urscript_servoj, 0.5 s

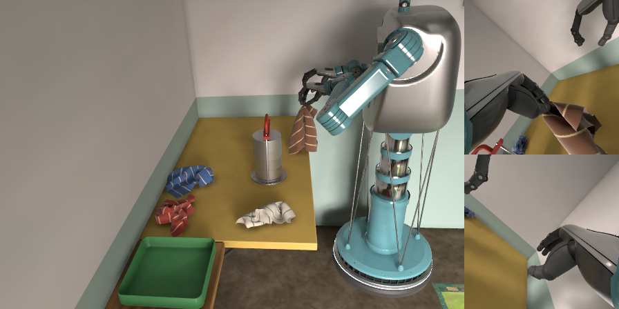R joints -23 17 -4 137 3 -29 10, 405 -204 220, 66 12 -74, 73 14 67, 37, tips 15 21 124, 21 73 125, 4 73 125. L joints 49 30 -89 133 -19 -84 72, 391 13 224, 49 -12 -86, -79 36 -50, 0, tips 15 -40 123, 20 -54 125, 4 -55 125. Torso joints 391. Base. Camera 156 1593 865, 31 -82 -48, -95 -31 -8
servoj([-0.4030, 0.2936, -0.0759, 2.3862, 0.0564, -0.5031, 0.1727]) # right
rq_move(156) # right
set_thumb([0.015, 0.021, 0.124]) # right
set_index([0.021, 0.073, 0.125]) # right
set_middle([0.004, 0.073, 0.125]) # right
servoj([0.8617, 0.5241, -1.5619, 2.3169, -0.3291, -1.4576, 1.2633]) # left
rq_move(255) # left
set_thumb([0.015, -0.040, 0.123]) # left
set_index([0.020, -0.054, 0.125]) # left
set_middle([0.004, -0.055, 0.125]) # left
set_torso([0.391])
set_base([0.000, 0.000, 0.0000])

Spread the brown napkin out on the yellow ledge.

servoj([-0.4024, 0.2939, -0.0754, 2.3875, 0.0571, -0.5047, 0.1730]) # right
rq_move(155) # right
set_thumb([0.015, 0.020, 0.124]) # right
servoj([0.8705, 0.5429, -1.5645, 2.1412, -0.3133, -1.2785, 1.3261]) # left
set_thumb([0.016, -0.046, 0.121]) # left
set_index([0.021, -0.049, 0.123]) # left
set_middle([0.004, -0.053, 0.124]) # left
